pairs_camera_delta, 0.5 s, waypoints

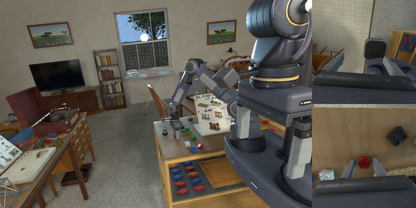R 147 231 1221, 11 94 33, -23 -30 93, 48. L 200 81 309, 11 94 33, -16 -31 94, 110. Base. Camera 661, -11 -94 -33

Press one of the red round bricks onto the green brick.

R: position x=+1 y=+1 z=+1 rotation rx=+0.1 ry=-0.6 rz=+0.0 grip=-48 | L: position x=+0 y=+0 z=+0 rotation rx=+0.1 ry=+0.0 rz=+0.0 | base forward=+0 left=+0 turn_left=+0.0
